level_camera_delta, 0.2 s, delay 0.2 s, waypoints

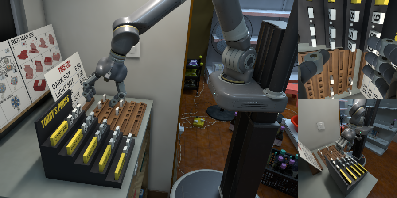R -168 446 858, -35 94 5, -93 -35 12, 64, tips 0 -45 176, 30 42 178, 0 43 178, -30 43 178. Base. Camera 1541, 2 46 89, 100 -4 0

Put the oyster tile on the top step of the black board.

R550490570500500499500t500500500i500500500m500500500r500500500 B500500500
